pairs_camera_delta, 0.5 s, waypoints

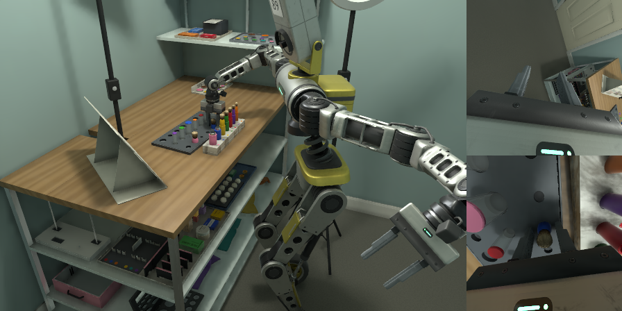R -96 -153 1852, 1 87 49, 92 19 -34, 40. L 266 205 690, -71 66 26, -50 -73 47, 50. Base. Camera 1606, 0 -87 -49

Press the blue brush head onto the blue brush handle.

R: position x=+0 y=+4 z=+2 rotation rx=+0.0 ry=-0.1 rz=+0.1 grip=-40 | L: position x=+0 y=+0 z=+0 | base forward=+0 left=+0 turn_left=+0.0
